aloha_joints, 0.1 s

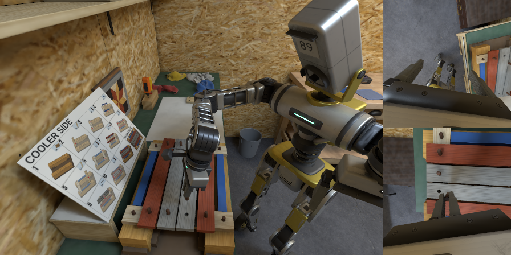R joints 90 11 -77 70 71 -99 76, 559 -50 223, 24 -9 -97, -34 -94 1, 10. L joints 136 53 -104 98 -60 109 -106, 388 264 389, 0 1 -100, 46 -89 -1, 110. Torso joints 467. Base. Camera 729 268 737, -41 -69 -60, -85 52 -1
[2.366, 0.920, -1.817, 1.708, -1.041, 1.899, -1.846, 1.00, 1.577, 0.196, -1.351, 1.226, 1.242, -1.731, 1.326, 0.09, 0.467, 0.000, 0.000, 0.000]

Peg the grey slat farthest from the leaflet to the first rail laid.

[2.366, 0.919, -1.817, 1.708, -1.040, 1.899, -1.845, 1.00, 1.586, 0.095, -1.352, 1.077, 1.221, -1.697, 1.277, 0.00, 0.467, 0.000, 0.000, 0.000]
